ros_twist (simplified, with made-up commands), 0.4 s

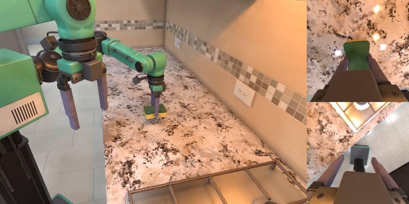R 413 70 296, 0 0 -100, 0 -100 0, 80. L 365 458 68, 1 0 -100, 70 -71 1, 50. Camera 727 -180 562, -43 74 -52, 86 51 2

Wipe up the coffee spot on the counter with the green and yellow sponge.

right_twist: {linear: {x: 0.000, y: 0.000, z: 0.000}, angular: {x: 0.00, y: 0.00, z: 0.00}}
right_gripper: {position: 0.080}
left_twist: {linear: {x: -0.107, y: 0.203, z: 0.000}, angular: {x: 0.00, y: 0.01, z: 0.04}}
left_gripper: {position: 0.048}
